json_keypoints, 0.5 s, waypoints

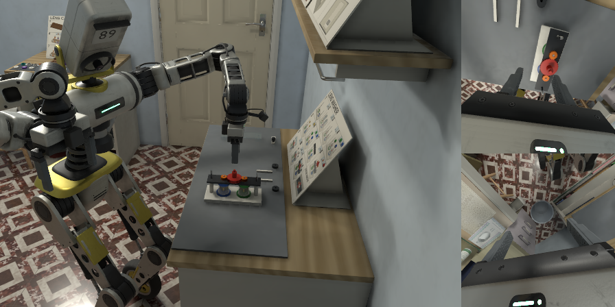R 278 -293 1080, 0 0 -100, 0 100 0, 110. L 423 211 918, 0 0 -100, 41 -91 0, 59. Base. Camera 922 -746 1539, -41 76 -50, 87 49 2
{"right": {"points": [277.5, -292.8, 1199.6, 277.5, -357.8, 1079.6, 277.7, -227.8, 1079.7]}, "left": {"points": [423.1, 211.4, 1038.2, 439.5, 175.0, 918.2, 407.3, 247.4, 918.1]}, "base": [0.0, 0.0, 0.000]}

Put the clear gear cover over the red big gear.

{"right": {"points": [277.6, -292.3, 1199.7, 277.6, -357.3, 1079.7, 277.8, -227.3, 1079.7]}, "left": {"points": [344.4, 386.3, 1000.4, 363.1, 345.5, 880.4, 325.2, 427.0, 880.5]}}
